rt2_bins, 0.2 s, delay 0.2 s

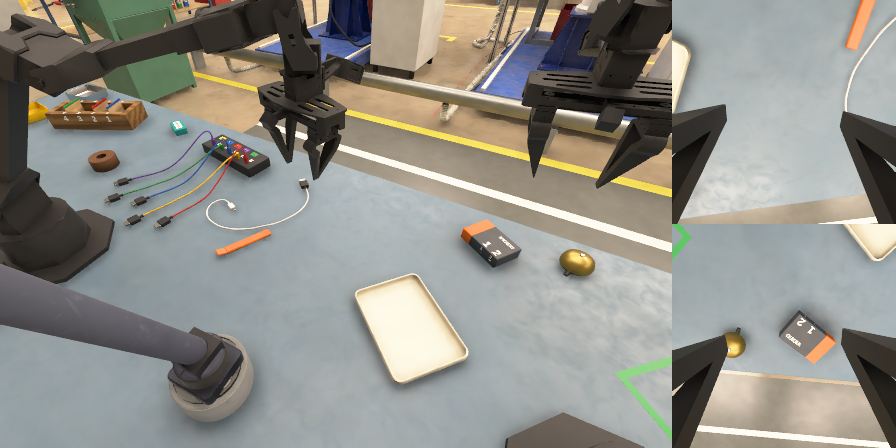R 334 -339 244, 0 -3 -100, -5 100 -3, 66. L 283 6 193, -3 -1 -100, 35 93 -2, 66. Camera -83 -238 474, 64 33 -69, 44 -90 -2

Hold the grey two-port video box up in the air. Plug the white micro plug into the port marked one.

0 138 134 116 129 129 145 0 128 128 126 126 127 51 37
